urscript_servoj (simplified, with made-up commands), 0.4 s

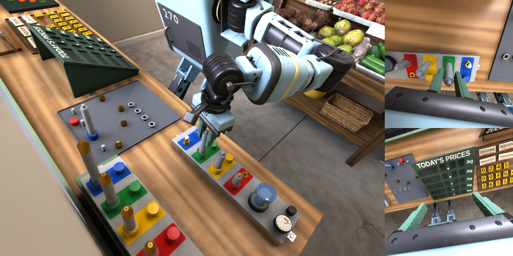R joints 139 38 -77 97 115 -115 67, 438 -193 374, 0 0 -100, 0 -100 0, 110. L joints 95 83 -67 112 90 -94 18, 407 461 119, 0 0 -100, -17 -99 0, 26. Torso joints 432. Base. Camera 739 676 575, -53 -43 -73, -72 68 12
right: servoj([2.4292, 0.6667, -1.3409, 1.6960, 2.0145, -1.9985, 1.1691])
right: rq_move(0)
left: servoj([1.6497, 1.4544, -1.1722, 1.9522, 1.5627, -1.6412, 0.3183])
left: rq_move(194)
set_torso([0.432])
set_base([0.000, 0.000, 0.0000])

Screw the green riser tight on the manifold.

right: servoj([2.4250, 0.6679, -1.3426, 1.6979, 2.0129, -1.9960, 1.1684])
left: servoj([1.6522, 1.4540, -1.1818, 1.9546, 1.5571, -1.6367, 1.2074])
set_torso([0.433])
set_base([0.000, 0.000, -0.0002])
